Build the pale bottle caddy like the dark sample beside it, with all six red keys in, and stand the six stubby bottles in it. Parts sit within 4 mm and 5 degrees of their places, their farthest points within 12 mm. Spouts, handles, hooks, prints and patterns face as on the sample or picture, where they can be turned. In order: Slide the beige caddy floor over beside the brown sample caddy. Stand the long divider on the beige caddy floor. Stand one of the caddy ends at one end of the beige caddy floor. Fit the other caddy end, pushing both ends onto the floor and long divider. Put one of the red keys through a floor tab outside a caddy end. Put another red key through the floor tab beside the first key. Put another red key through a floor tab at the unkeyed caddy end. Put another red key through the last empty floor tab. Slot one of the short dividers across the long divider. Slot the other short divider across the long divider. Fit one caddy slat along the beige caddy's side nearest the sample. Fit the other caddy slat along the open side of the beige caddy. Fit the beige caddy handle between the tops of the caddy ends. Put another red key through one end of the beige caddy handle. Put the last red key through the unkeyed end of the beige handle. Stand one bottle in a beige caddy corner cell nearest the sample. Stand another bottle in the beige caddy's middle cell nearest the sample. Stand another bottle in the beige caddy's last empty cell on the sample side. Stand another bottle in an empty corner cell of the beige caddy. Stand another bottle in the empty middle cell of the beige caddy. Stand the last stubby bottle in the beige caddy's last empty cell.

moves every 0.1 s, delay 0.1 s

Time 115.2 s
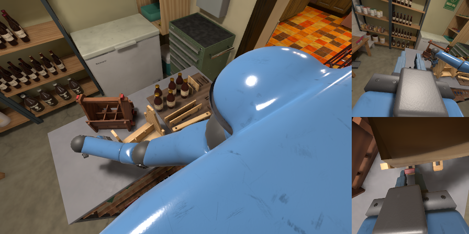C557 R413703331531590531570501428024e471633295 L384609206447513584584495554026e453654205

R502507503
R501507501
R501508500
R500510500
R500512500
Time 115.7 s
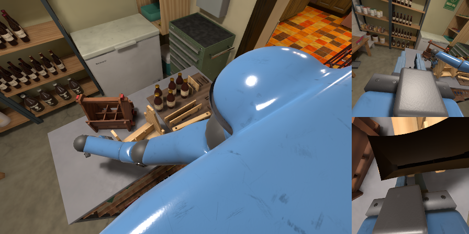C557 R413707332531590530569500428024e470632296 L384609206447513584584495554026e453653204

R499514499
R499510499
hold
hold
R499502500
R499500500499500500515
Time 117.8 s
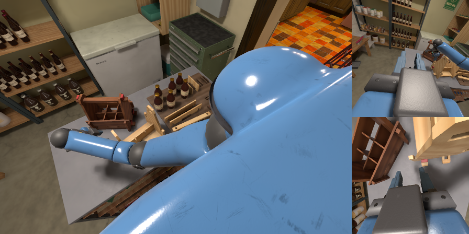C557 R402678336520588544571518431047e468631294 L384609206447513584584495554026e453654205

R500490505
hold
hold
hold
hold
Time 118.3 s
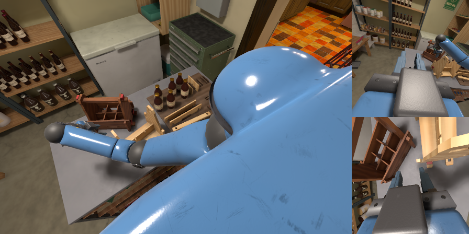C557 R401671339518587547570522432047e468631295 L384609206447513584584495554026e453654204

R508484515502499502500
R518469529504499503500
R527469536504500502500
R532476537503500501500
R535481537502500501500
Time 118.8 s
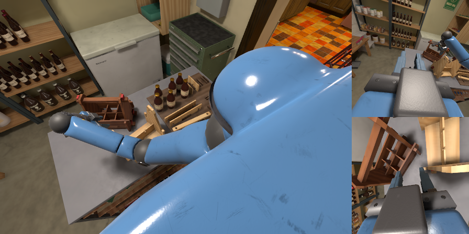C557 R408661349515585551570527434047e473634298 L384609206447513584584495554026e453654205

R537485536502501500500
R539489535
R541492533
R543495531
R545497530500501499500
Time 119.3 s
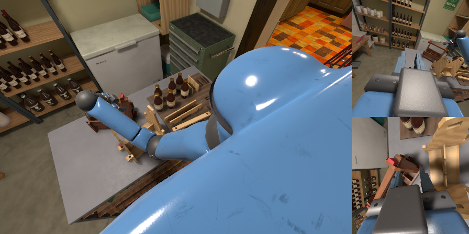C557 R429654369515584552569529434047e484639305 L384609206447513584584495554026e453654205

R546499529
R546501527500501499500
R547503525499501498500
R547504524
R548506523498501499500
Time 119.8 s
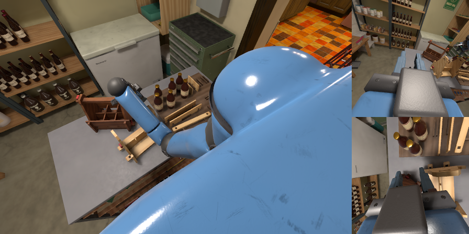C557 R454654384517584551569527433047e496644309 L384609206447513584584495554026e453654204

R548508522498501498500
R548509521498501498500
R549510520498501498500
R549510519498501498500
R549511517498501498500
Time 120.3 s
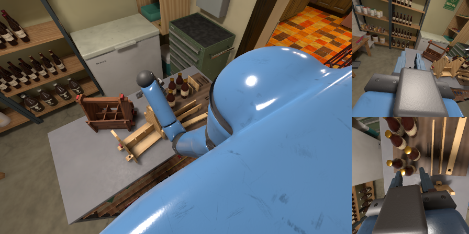C557 R481658397520586548569523431047e508647311 L384609206447513584584495554026e453654204

R550512516498501499500
R550513516498501499500
R549514515498501498500
R549515513498501498500
R550516511498501498500
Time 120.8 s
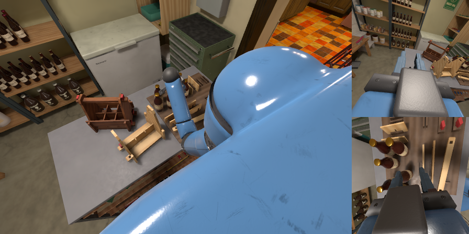C557 R508666406523587543568518429047e517648312 L384609206447513584584495554026e453654205

R550517510498501498500
R549518509498501498500
R549519507498501498500
R550520505498501498500
R549520504498501499500
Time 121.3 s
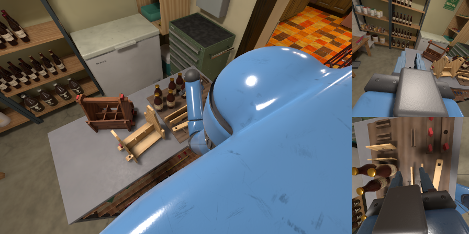C557 R536676411526588539567512427047e525648313 L384609206447513584584495554026e453654204

R548521504498501499500
R549522503498501498500
R548523502498502498500
R548523501498502498500
R548523501497501498500
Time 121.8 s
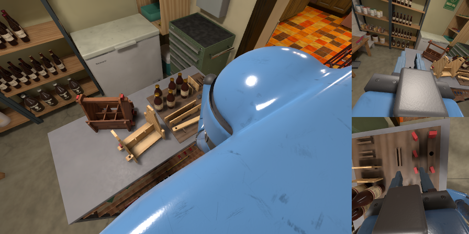C557 R563688413529589534566507425047e533647315 L384609206447513584584495554026e453654204

R547524500497501498500
R544523500498502498500
R539521499498502498500
R530516499
R520511499499500499500
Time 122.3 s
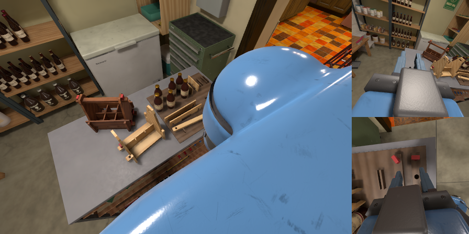C557 R588701413533590529564501423047e541643321 L384609206447513584584495554026e452654204

R510506499
R503501500
hold
hold
R500500500
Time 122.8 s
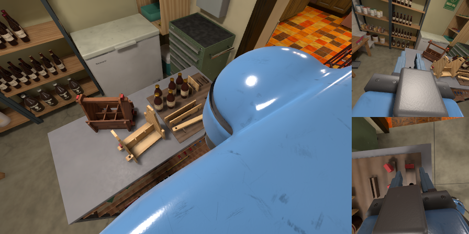C557 R594704413534590528564500423047e544642323 L384609206447513584584495554026e453654205

hold
R500500500
hold
R500501500500501500500
R502505502500503500500
R504510505500504500500
R505512506500504500500
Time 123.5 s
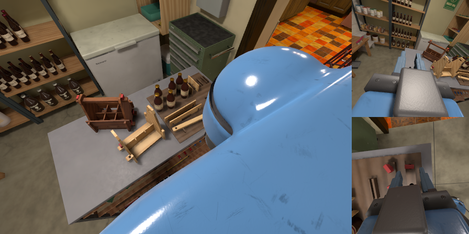C557 R594706414534590528562500422047e544641324 L384609206447513584584495554026e453654205

R504511505
R502507502
hold
hold
R500499499500500500460
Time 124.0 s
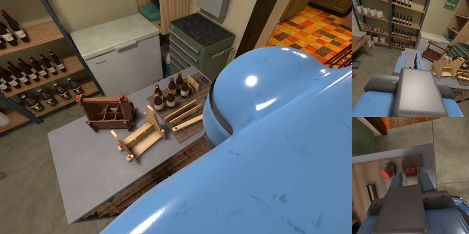C557 R596710415535590526559500420047e546639328 L384609206447513584584495554026e452653204

R500499500500500500460
R500500500500500500460
R500500500500500500460
R500500500500500500468
hold
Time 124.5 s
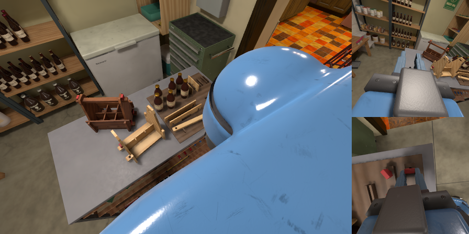C557 R596710415535590526559500420025e546639328 L384609206447513584584495554026e453654204

R500498500
R500492500
R500485500
R500483500
R500485500
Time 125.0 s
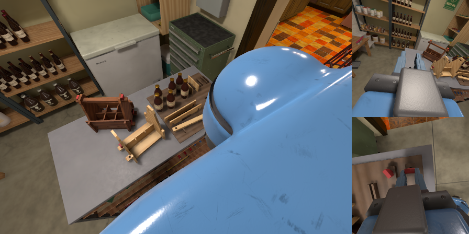C557 R596707416535590526559500420025e545639327 L384609206447513584584495554026e453654204

R500491500
hold
hold
hold
R490494493499500499500
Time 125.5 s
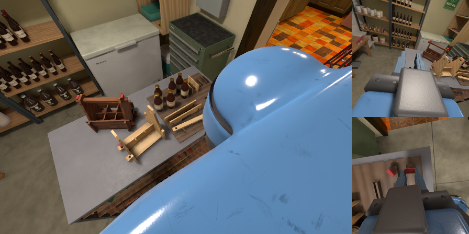C557 R596703416535590526559500420025e545640327 L384609206447513584584495554026e453654204

R478489486498500499500
R467487479498501499500
R460485474498501498500
R457487471497501498500
R457489470496501498500
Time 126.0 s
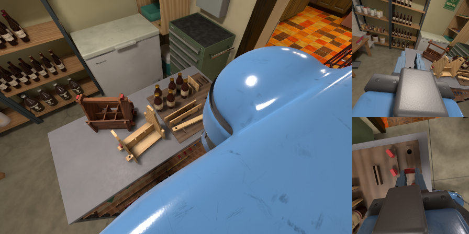C557 R580696405538590523559496419025e537646317 L384609206447513584584495554026e453654205

R457492470496501499500
R457494470497501499500
R457496469497501499500
R456497468497501499500
R457499468497501499500
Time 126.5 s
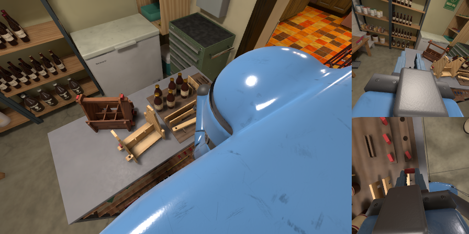C557 R559692390540590518558491419025e528652301 L384609206447513584584495554026e453654204

R456501469497501500500
R456503469497501500500
R456506469497501500500
R457508469497500501500
R457509469497500502500
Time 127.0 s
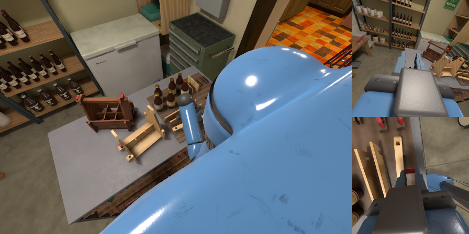C557 R532694371542590513556485418025e526653288 L384609206447513584584495554026e453654205

R456510470498501502500
R456512470498501502500
R456513470498500503500
R457513469
R457512468499500503500
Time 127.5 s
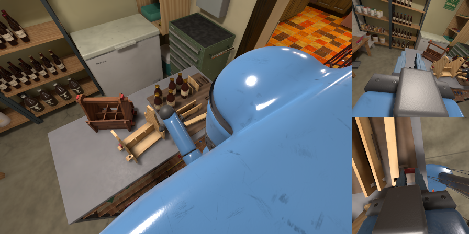C557 R508699354539592510556485419025e527653282 L384609206447513584584495554026e453654205

R457511467499500504500
R459509466500499504500
R459508465500498503500
R459506464500498504500
R460504464501498504500
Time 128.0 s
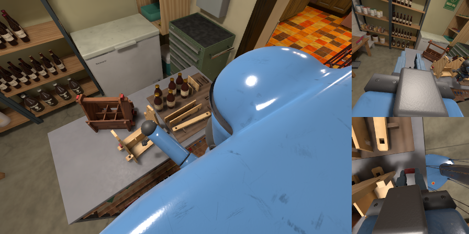C557 R486704336534593511559488420025e529653281 L384609206447513584584495554026e453654205

R461503462502498504500
R461502461502498504500
R462501461502497505500
R462500461503496505500
R462499462503496504500
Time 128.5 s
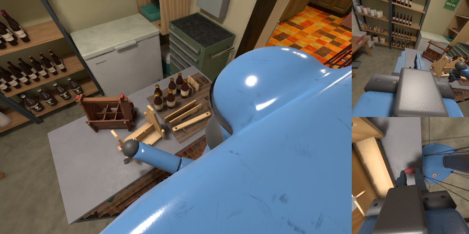C557 R465705315526595517564496423025e527654282 L384609206447513584584495554026e453654205

R460498465503497503500
R458498472504497502500
R456498481504497501500
R458498496503497499500
R462499511503498496500
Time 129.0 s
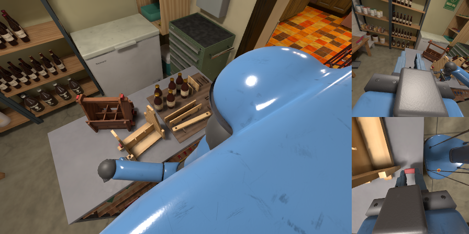C557 R443704300522594526568504427025e512652283 L384609206447513584584495554026e453654205

R469499524503499495500
R475499531502500495500
R483499528501500495500
R490499521501500496500
R495500511
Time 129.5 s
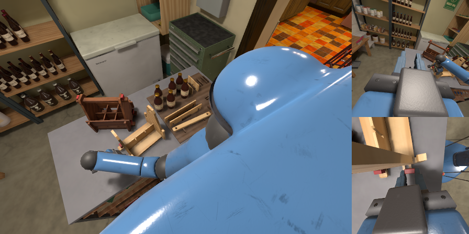C557 R429704313531590530569500428025e491646286 L384609206447513584584495554026e453654204

R499500504
hold
hold
hold
hold
R501502501
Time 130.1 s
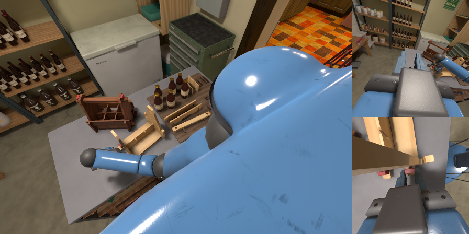C557 R428704315532590530569500428025e488645287 L384609206447513584584495554026e453654205

R502504502
R502505502
R502506501
R501508500
R500510500
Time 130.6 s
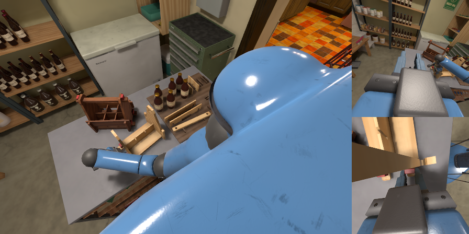C557 R429706316532590530569500428025e489645288 L384609206447513584584495554026e453654205

R499512500
R500513499
R500510499
hold
hold
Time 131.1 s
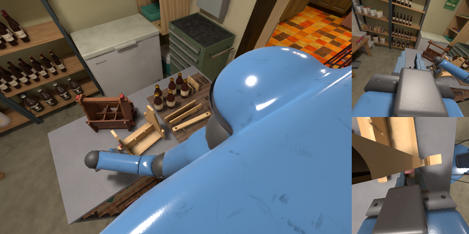C557 R429711316532589531569500428025e488644288 L384609206447513584584495554026e452654205

R500502500
R500500500499500501515
hold
hold
hold
R500500499500500500500
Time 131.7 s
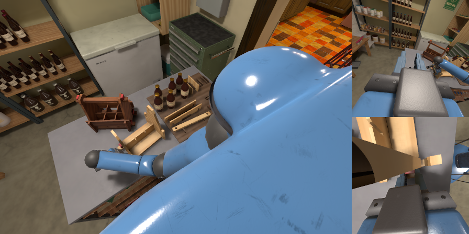C557 R429711316532590530569500428025e488645288 L384609206447513584584495554026e453654204

hold
R499498500
R494489499500499500500
R488478499500498500508
R479470504501495501500
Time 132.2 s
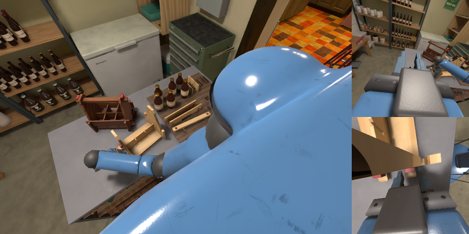C557 R428709316532590531570500428040e488644287 L384609206447513584584495554026e453654204

R470465510502492502500
R466462515502490502500
R466460519503488501500
R470460523503487501500
R474459527502487502500
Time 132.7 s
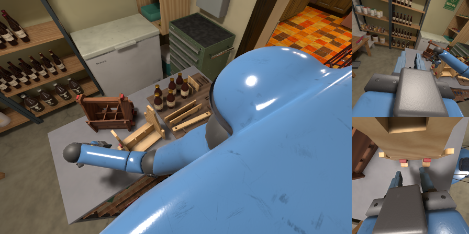C557 R412690322524589538580504441048e477639289 L384609206447513584584495554026e453654205

R480459531502486502500
R487460533503485501500
R498464532503485500500
R509467530503485500500
R523470525503484501500
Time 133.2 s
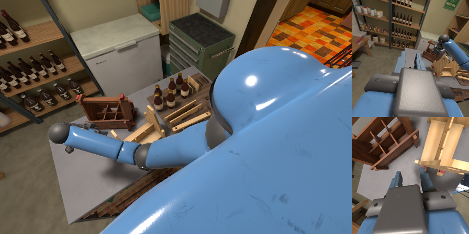C557 R403668338510588546593508465048e473635294 L384609206447513584584495554026e453653205

R535473520503484500500
R544479516502485500500
R549484512502486500500
R551488510502487499500
R552490509501488498500
